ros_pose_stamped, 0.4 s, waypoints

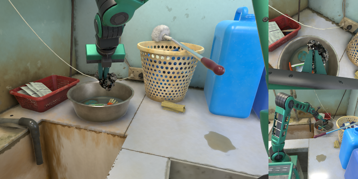R 753 -545 161, 34 -57 -75, -86 -51 1, 7. Camera 448 146 402, 22 -90 -37, -97 -25 4
pose: {position: {x: 0.7530, y: -0.5450, z: 0.1613}, orientation: {x: 0.813, y: -0.461, z: 0.308, w: 0.178}}
gripper: {position: 0.0071}

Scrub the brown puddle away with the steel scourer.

pose: {position: {x: 0.7439, y: -0.5436, z: 0.1676}, orientation: {x: 0.796, y: -0.485, z: 0.307, w: 0.190}}
gripper: {position: 0.0044}
